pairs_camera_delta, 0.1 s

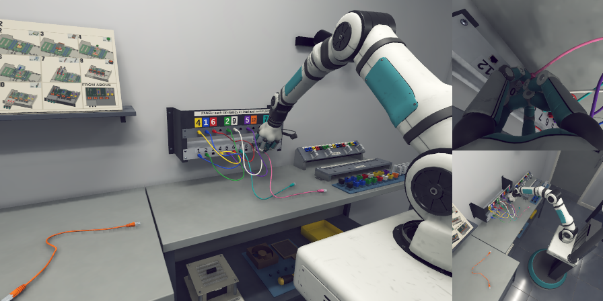R 170 0 1076, -19 74 65, -90 13 -41, 7, tips 0 -5 141, -14 5 115, 6 10 138, -6 17 140, 20 7 90. Base. Camera 1308, 2 -96 -27

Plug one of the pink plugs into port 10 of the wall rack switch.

position x=-2 y=+0 z=-1 rotation rx=-0.1 ry=+2.4 rz=+0.6 grip=-7 thumb thumb_x=+0 thumb_y=+16 thumb_z=-13 index index_x=-4 index_y=+1 index_z=-8 middle middle_x=-5 middle_y=-9 middle_z=-7 ring ring_x=+3 ring_y=-15 ring_z=-8 little little_x=-1 little_y=+0 little_z=+3 | base forward=+0 left=+0 turn_left=+0.0
